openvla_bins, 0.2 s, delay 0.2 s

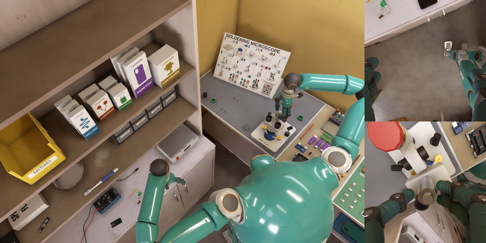R 496 -47 1317, 8 55 83, 23 80 -55, 31, tips 0 -25 145, 12 24 146, -12 24 147. L -65 304 1181, 9 54 83, 94 -33 11, 126, tips 0 75 145, 12 -74 147, -12 -74 147. Base. Camera 1350, -9 -54 -84

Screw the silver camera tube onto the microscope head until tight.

128 129 128 122 79 56 63 128 128 128 128 128 128 128 128 128 128 128 128 128 128 128 255 128 128 128 128 128 128 128 128 128 128 128 128
